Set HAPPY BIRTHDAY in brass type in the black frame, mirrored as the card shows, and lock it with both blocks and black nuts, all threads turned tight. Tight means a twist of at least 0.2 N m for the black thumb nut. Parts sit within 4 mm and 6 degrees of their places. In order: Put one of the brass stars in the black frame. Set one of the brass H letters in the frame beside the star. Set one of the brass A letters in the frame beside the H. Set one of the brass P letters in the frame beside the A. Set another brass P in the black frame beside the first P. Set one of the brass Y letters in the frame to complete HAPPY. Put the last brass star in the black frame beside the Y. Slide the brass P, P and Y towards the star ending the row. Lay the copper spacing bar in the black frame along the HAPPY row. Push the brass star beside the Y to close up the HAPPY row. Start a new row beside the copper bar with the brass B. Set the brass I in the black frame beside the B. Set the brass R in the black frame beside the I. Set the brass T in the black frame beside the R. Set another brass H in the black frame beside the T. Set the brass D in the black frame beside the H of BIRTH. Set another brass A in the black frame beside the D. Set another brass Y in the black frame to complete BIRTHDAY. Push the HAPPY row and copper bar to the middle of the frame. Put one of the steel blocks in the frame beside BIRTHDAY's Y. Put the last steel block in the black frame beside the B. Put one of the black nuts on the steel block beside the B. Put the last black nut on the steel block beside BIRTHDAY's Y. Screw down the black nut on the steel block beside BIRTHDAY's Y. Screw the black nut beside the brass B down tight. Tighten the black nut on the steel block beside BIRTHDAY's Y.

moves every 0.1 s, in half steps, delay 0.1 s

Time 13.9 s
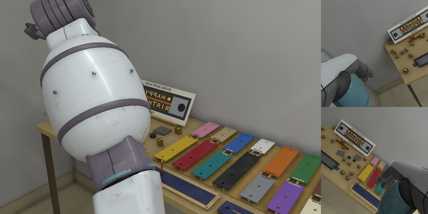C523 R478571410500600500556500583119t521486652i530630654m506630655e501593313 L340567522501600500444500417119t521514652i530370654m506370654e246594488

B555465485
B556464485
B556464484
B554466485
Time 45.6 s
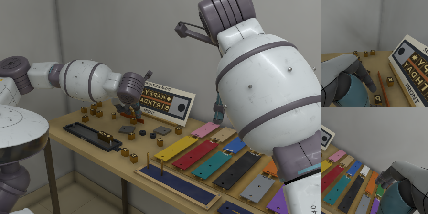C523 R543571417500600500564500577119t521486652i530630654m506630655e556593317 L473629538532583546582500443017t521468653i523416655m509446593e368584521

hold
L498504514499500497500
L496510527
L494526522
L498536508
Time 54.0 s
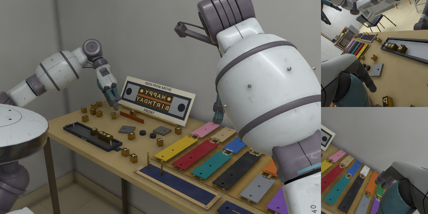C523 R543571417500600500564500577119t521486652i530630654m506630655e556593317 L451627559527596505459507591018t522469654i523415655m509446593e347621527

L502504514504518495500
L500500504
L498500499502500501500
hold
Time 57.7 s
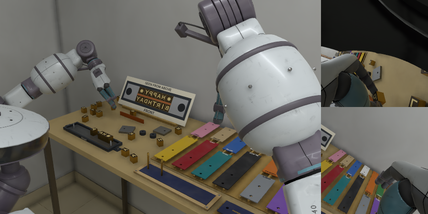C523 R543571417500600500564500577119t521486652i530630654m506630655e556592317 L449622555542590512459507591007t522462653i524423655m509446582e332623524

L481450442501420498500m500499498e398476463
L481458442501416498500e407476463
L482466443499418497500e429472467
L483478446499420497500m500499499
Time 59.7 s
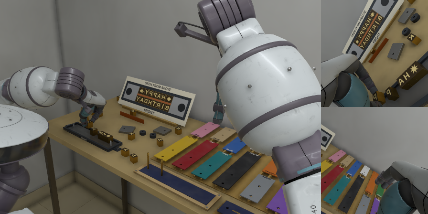C523 R543571417500600500564500577119t521486652i530630654m506630655e556592317 L432628518468590531441507419008t522462653i524423655m509445578e330608523

L501526498
L501524498
L504518502
L505510503
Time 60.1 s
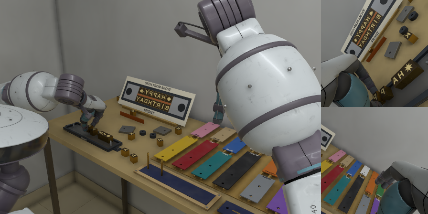C523 R543571417500600500564500577119t521486652i530630654m506630655e556593317 L432633518470590532442510419008t522462653i524423655m509445578e329611523

L506504501
L505504498
hold
L502500501t502489497
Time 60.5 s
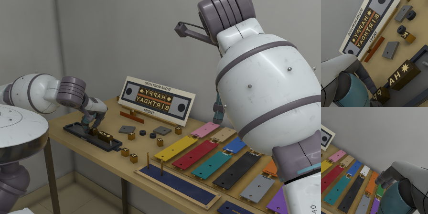C523 R543571417500600500564500577119t521486652i530630654m506630655e556592317 L433634518470590532442510419007t521462653i524423655m509445578e330612523

Le496492498
hold
hold
hold
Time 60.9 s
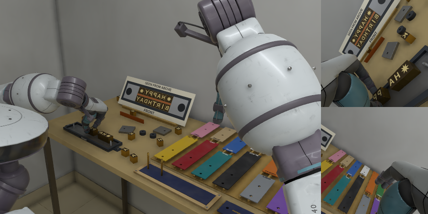C523 R543571417500600500564500577119t521486652i530630654m506630655e556592316 L434634518470590532442510419008t522462653i524423655m509445578e330611523

hold
L500502500502500501500t501494499i500506499
Lt500499500i500499500
L500500500501500503500t500501500
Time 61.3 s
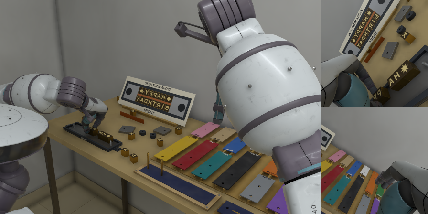C523 R543571416500600500564500577119t521486652i530630654m506630655e556592316 L434634518470590532442510419009t521462653i523422655m509445578e330611523

L500500500501500503500
Lt500501500i500500499
L500496500502500501500t500501500i500499500
L500486500t500505500i499495500m500500501
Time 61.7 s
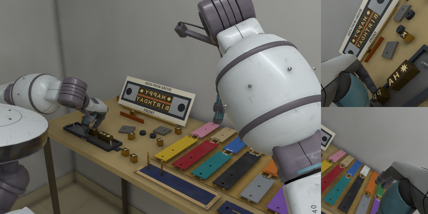C523 R543571417500600500564500577119t521486652i530630654m506630655e556592316 L434634518469589533442510419011t521464653i524421655m509445578e331611523

L500474500t500505500i499495500m500501507
L500466500t500503500m500502509
L502462496498502499500m500501509e501478498
L513460486495518496500m499500507e492480494
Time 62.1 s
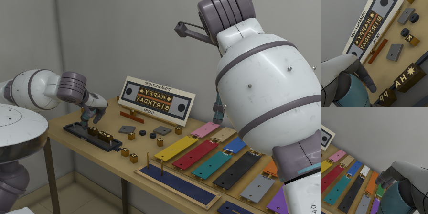C523 R543571417500600500564500577119t521486652i530630654m506630655e556592317 L434627518469589533442510419017t521468653i523416655m509446587e332607523

L528462473493538492500m499499504e479492493
L540474461487556490500m500500503e469506490
L548486454483568490500m500500502e460518490
L553496452478572490500
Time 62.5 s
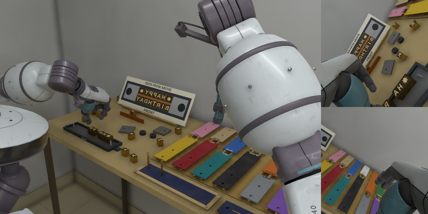C523 R543571416500600500564500577119t521486652i530630654m506630655e556593317 L442621510487593534416508446017t521468653i523415655m509446592e327608522

L555502453476574491500
L557504454475574493500
L558504452476574495500
L560510453476574500500e537528515
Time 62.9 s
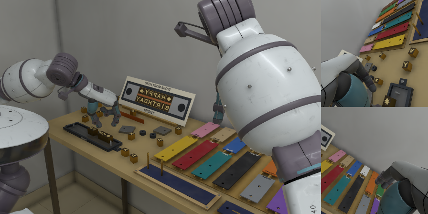C523 R543571417500600500564500577119t521486652i530630654m506630655e556593317 L455622499504598520400505496017t521468653i523415655m508446593e327614522

L561516455477572502500e555526519
L559522459478568505500e576530522
L553526461480562506500e583532521
L543524469484548506500
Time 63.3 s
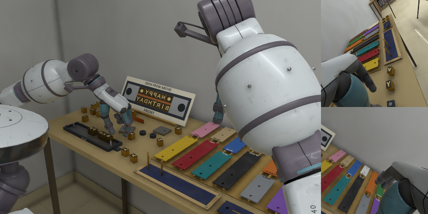C523 R543571417500600500564500577119t521486652i530630654m506630655e556593317 L467626488506600502411504545017t521468653i523415655m508446593e342620526

L531516477491534505500
L515508487496518503500
L504502495497506501500
hold
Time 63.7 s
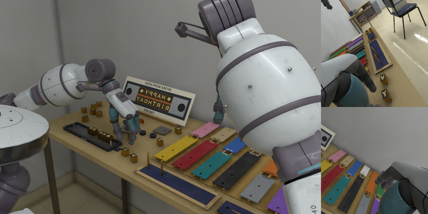C523 R543571417500600500564500577119t521486652i530630654m506630655e556593317 L471628485503600497419504558017t521468653i523415655m508446593e350622528

hold
L500504480502500501500
L502508463
L500514471
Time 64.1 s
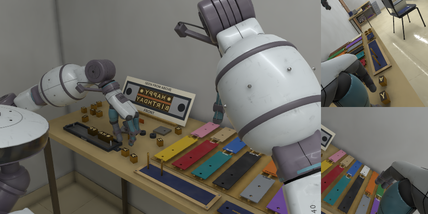C523 R543571417500600500564500577119t521486652i530630654m506630655e556593317 L470629482503600498419504559017t521468653i523415655m508446593e350622528

L500520491
L500524500
L499524502
L500520500
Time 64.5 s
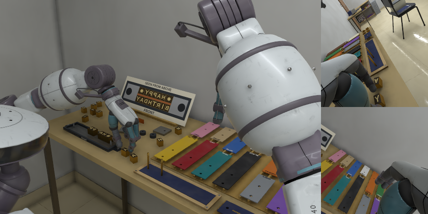C523 R543571417500600500564500577119t521486652i530630654m506630655e556593317 L470634480503600498419504558017t521468653i523415655m508446593e350625528

L500514500
L500508500
Le494492499
hold
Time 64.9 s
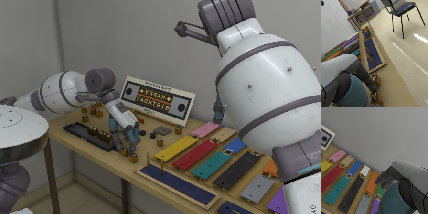C523 R543571417500600500564500577119t521486652i530630654m506630655e556593317 L471636480503600498419504558017t521468653i523415655m508446593e349625528

hold
Lt500498500i500501500
Lt500495500i500505500
Lt500495500i501508500
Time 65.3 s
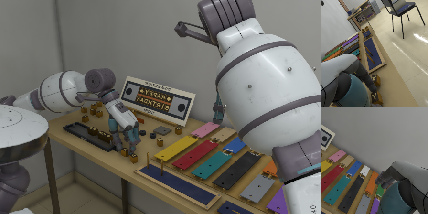C523 R543571417500600500564500577119t521486652i530630654m506630655e556593317 L470636480503600498419504558014t521466653i523417655m508446593e349625527

Lt500495500i500505500
Lt500496500i500505500
Lt500499499i500502499
Lt500495498i501506498m500500498
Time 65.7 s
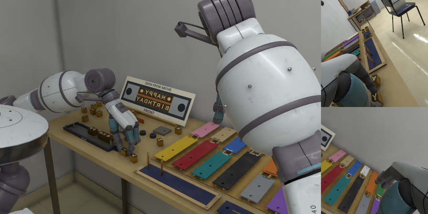C523 R543571417500600500564500577119t521486652i530630654m506630655e556593317 L470636480503600498419504558009t521463653i523422655m508446593e349625527

Lt501490497i502510497m500501496
L500498500t501489497i502510497
L500484500m500500496
L500466500m500500496
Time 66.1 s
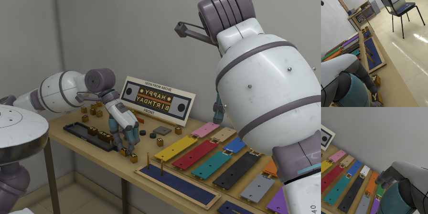C523 R543571417500600500564500577119t521486652i530630654m506630655e556593317 L470635480503600498419504558007t521462653i524423654m508447588e349624528

L500452500m500500496
L497444501500496500500m500500496
L482442516500480500500
L464442534500462500500m500500496
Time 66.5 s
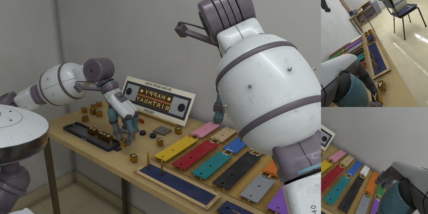C523 R543571417500600500564500577119t521486652i530630654m506630655e556593317 L470625480503600498417504556007t521462653i524423654m509446584e351621528

L443450551500444500500e415464483
L432460561500430500500m500499497e397462474
L426468565500424500500e397470470
L428470566502424501500e412476470
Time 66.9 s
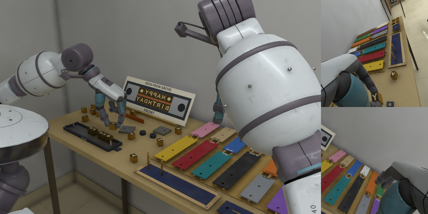C523 R543571417500600500564500577119t521486652i530630654m506630655e556593317 L456614494504600499400504507007t521462653i524423654m509446580e329612523

L427474567502424501500m500498499e423480471
L427474567502424501500e436480472
L427476567502424501500e447484476
L428478566502424501500e463486480
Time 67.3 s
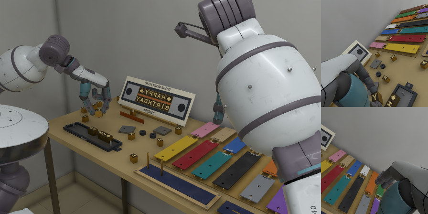C523 R543571417500600500564500577119t521486652i530630654m506630655e556592317 L440609509504600501412504452008t521462653i524423654m509444579e314608517

L431502563501426503500e468492483
L440530558501434503500
L463566536501460503500
L486590511
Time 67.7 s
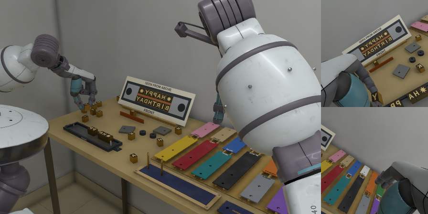C523 R543571417500600500564500577119t521486652i530630654m506630655e556593317 L429612521503600502441503419008t521462653i524423654m509444579e308608514

L500586500
L501562498
L501530498
hold
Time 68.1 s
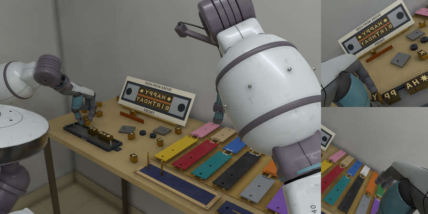C523 R543571417500600500564500577119t521486652i530630654m506630655e556593317 L428628521502600502443503418008t521462653i524423654m509444579e304614512

L500500500
Lt502490498
L500502500
L502510501503498499500
L501520503504496497500
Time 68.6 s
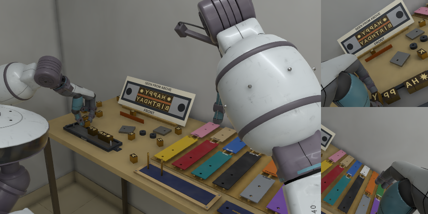C523 R543571417500600500564500577119t521486652i530630654m506630655e556593317 L428628521502600503443503418008t522462653i524423654m509444579e303615512

L501526503502496496500
L501526503e492500494
L504518502e499498497
L506508501
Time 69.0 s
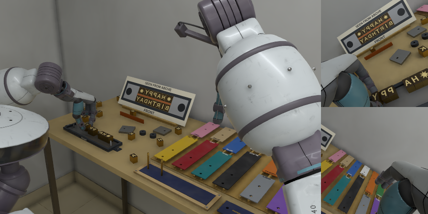C523 R543571417500600500564500577119t521486652i530630654m506630655e556593317 L428634522504600504445505417008t522462653i524423654m509444579e301616511

L504506500
L504504502
L502502501
hold
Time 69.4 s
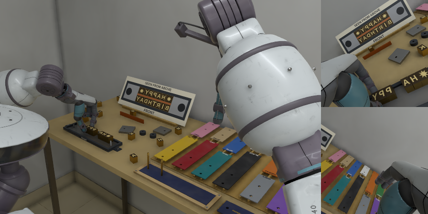C523 R543571417500600500564500577119t521486652i530630654m506630655e556593317 L429635522504600504444505417008t522462653i524423654m509444579e302616512

hold
L500502500502500501500t501492498i500507498
L500502500501500503500t500497499i500502499
L502502501501500503500t500501500i500499500
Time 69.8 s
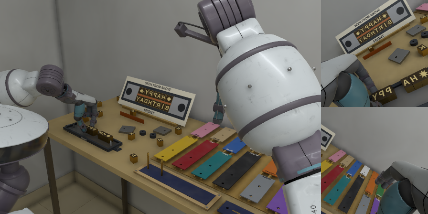C523 R543571417500600500564500577119t521486652i530630654m506630655e556593317 L429635522504600505444506417008t522462653i524423654m509444579e302616512

L502500501501500503500
Lt500501500i500499500
L500496500
L500486500t501503500i500497500
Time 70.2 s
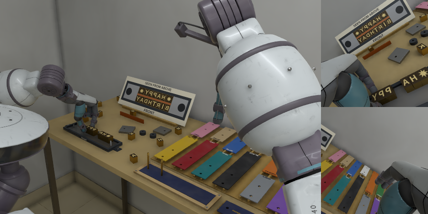C523 R543571417500600500564500577119t521486652i530630654m506630655e556593317 L430635522502600505444505417011t521464653i524421654m509444579e303616512

L500474500t501504500i500496500
L500462500i500497500m500500501
L500456504i499498500m500501506
L503454526t499501500i499498500m500502509
